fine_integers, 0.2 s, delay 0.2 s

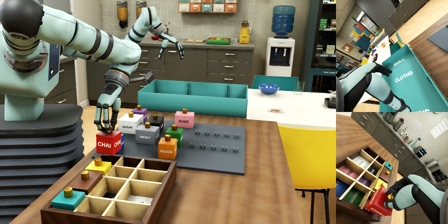R 314 -435 144, 0 1 -100, -58 -82 0, 10, tips 12 27 106, 19 50 106, 3 50 105. L 565 242 240, 0 0 -100, -100 0 0, 81, tips 13 10 103, 18 -89 104, 3 -90 105. Base. Camera 357 -1286 438, 12 95 -28, 99 -12 1
31432,-43469,14365,-29889,9533,47,1024,1151,2698,10552,1873,4991,10611,291,4973,10483,56485,24214,24035,22202,-22211,-39,8060,1278,1032,10332,1779,-8902,10426,345,-8951,10525,0,0,0

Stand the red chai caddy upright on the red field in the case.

31007,-44236,13692,-29928,9550,60,0,1167,3911,10211,1787,4347,10404,349,4332,10195,56493,24207,24033,22205,-22207,-47,8060,1278,1032,10332,1779,-8902,10426,345,-8951,10525,6,5,2
